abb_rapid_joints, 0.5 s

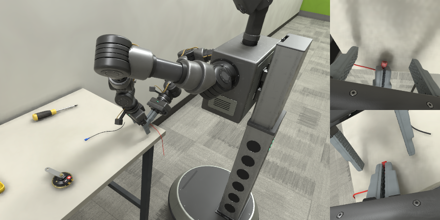R joints 68 -10 -96 100 -29 -34 -80, 334 293 30, 8 82 -56, 95 -24 -21, 3. L joints -47 125 15 132 -30 12 45, 339 326 27, -11 -39 -92, 97 -26 0, 88. Torso joints 619. Camera -214 1025 731, 44 -70 -56, -82 -57 8
T_ROB_R: MoveAbsJ [67.9,-9.8,-95.9,100.2,-29.5,-34.0,-80.1], vmax, fine, tool0;
T_ROB_R: g_MoveTo 3.2;
T_ROB_L: MoveAbsJ [-47.5,125.1,14.7,131.9,-30.0,11.8,45.2], vmax, fine, tool0;
T_ROB_L: g_MoveTo 88.0;
Set_torso [619.2];

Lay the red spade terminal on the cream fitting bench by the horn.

T_ROB_R: g_MoveTo 0.2;
T_ROB_L: MoveAbsJ [-48.7,125.4,15.2,132.2,-29.1,10.5,46.2], vmax, fine, tool0;
T_ROB_L: g_MoveTo 48.0;
